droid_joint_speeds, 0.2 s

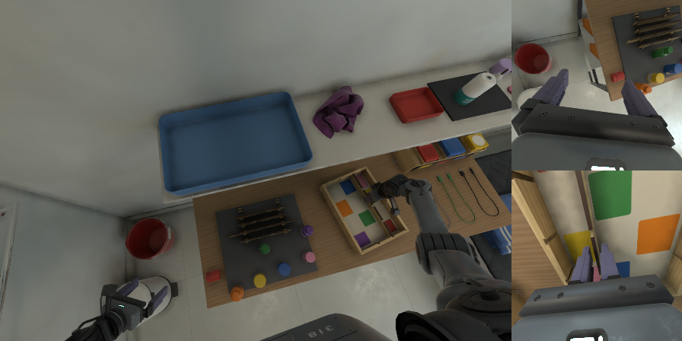R joints 2 33 17 38 -44 -42 5, 284 -600 58, 0 0 -100, -11 99 0, 18. L joints -37 95 -41 129 13 -16 -117, 213 335 281, 38 -32 -87, -48 -87 12, 94. Torso joints 709. Base. Head -17 69. Camera 214 -16 1036, 35 -11 -93, -29 -96 0

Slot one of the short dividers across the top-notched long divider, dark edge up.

[-0.56, -0.06, 0.28, 1.32, -0.73, -0.51, 0.76, 0.81, 0.00, 0.01, 0.00, 0.00, 0.00, 0.00, 0.01, 0.00, 0.000, 0.000, 0.000, 0.00, 0.00, 0.00]
